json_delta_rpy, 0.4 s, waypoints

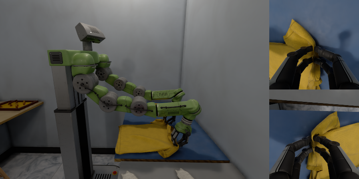R 609 -200 34, -31 0 -95, -95 1 31, 0, tips 18 -9 146, 18 3 144, -18 7 147, -18 -9 147. L 609 86 34, -31 1 -95, 95 0 -31, 0, tips 18 6 145, 18 -9 146, -18 -6 147, -18 5 143. Base. Camera 380 -940 563, -3 97 -24, 100 3 -1

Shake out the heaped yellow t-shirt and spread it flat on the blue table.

{"right": {"position": {"x": -0.2, "y": -0.2, "z": 0.0}, "rotation": {"roll": -0.1, "pitch": 0.1, "yaw": 0.0}, "thumb": {"thumb_x": 0.3, "thumb_y": 46.1, "thumb_z": -37.8}, "index": {"index_x": 0.0, "index_y": -52.0, "index_z": -54.8}, "middle": {"middle_x": 0.0, "middle_y": -55.8, "middle_z": -60.9}, "ring": {"ring_x": 0.0, "ring_y": 57.4, "ring_z": -62.8}}, "left": {"position": {"x": -0.3, "y": 0.1, "z": -0.2}, "rotation": {"roll": 0.0, "pitch": 0.2, "yaw": 0.0}, "thumb": {"thumb_x": 0.3, "thumb_y": -41.8, "thumb_z": -35.6}, "index": {"index_x": 0.0, "index_y": 55.1, "index_z": -58.0}, "middle": {"middle_x": 0.0, "middle_y": 53.7, "middle_z": -60.2}, "ring": {"ring_x": 0.0, "ring_y": -50.2, "ring_z": -50.4}}}
